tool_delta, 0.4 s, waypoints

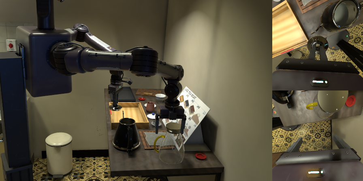R 188 558 1122, 1 100 0, 100 -1 8, 110. L -94 575 1497, 0 100 0, -34 0 -94, 13. Base. Camera 1640, 2 31 95, 100 -6 0

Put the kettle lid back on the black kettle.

R458481529501499504500 L580561493500500500487 B500500500
